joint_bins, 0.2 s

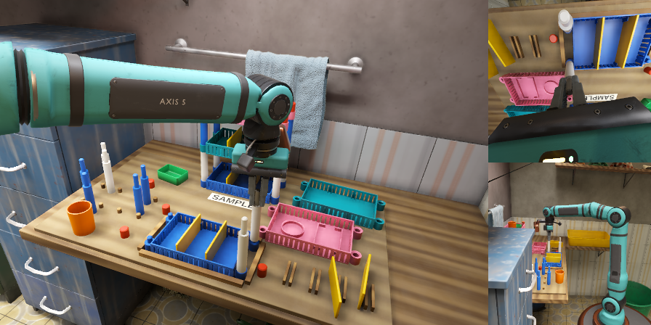R joints 23 1 99 0 79 -47, 621 -240 155, 0 -1 -100, -41 91 -1, 11. Camera 111 -514 563, 75 46 -48, 55 -84 5

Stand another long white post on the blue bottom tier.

128 128 130 128 126 128 0
